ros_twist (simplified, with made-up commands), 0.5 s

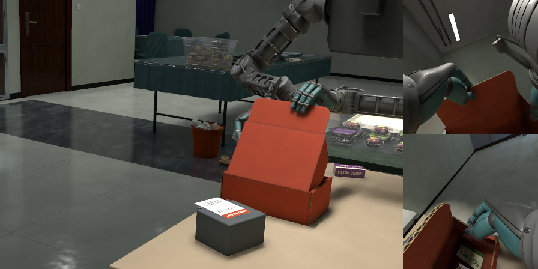R 543 -139 959, 66 45 -60, 36 -89 -27, 0, tips 16 41 123, 21 54 126, 5 56 124, -12 55 119. L 497 -14 1072, 85 -16 -50, -51 -5 -86, 0, tips 15 -42 123, 20 -55 125, 1 -52 126, -13 -51 123. Base. Camera 1759 680 1312, -76 -61 -23, -64 77 6

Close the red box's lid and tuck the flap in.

right_twist: {linear: {x: -0.013, y: -0.007, z: 0.000}, angular: {x: -0.01, y: 0.01, z: 0.01}}
right_gripper: {position: 0.003}
right_thumb: {thumb_x: -0.008, thumb_y: -0.070, thumb_z: 0.033}
right_index: {index_x: 0.005, index_y: 0.058, index_z: 0.028}
right_middle: {middle_x: 0.000, middle_y: 0.020, middle_z: 0.007}
right_ring: {ring_x: -0.001, ring_y: 0.013, ring_z: 0.002}
left_twist: {linear: {x: 0.000, y: 0.000, z: 0.000}, angular: {x: 0.00, y: 0.00, z: 0.00}}
left_gripper: {position: 0.000}
left_thumb: {thumb_x: 0.000, thumb_y: 0.000, thumb_z: 0.000}
left_index: {index_x: 0.000, index_y: 0.000, index_z: 0.000}
left_middle: {middle_x: 0.000, middle_y: 0.000, middle_z: 0.000}
left_ring: {ring_x: 0.000, ring_y: 0.003, ring_z: -0.002}
cmd_vel: {linear: {x: 0.000, y: 0.000}, angular: {z: 0.000}}
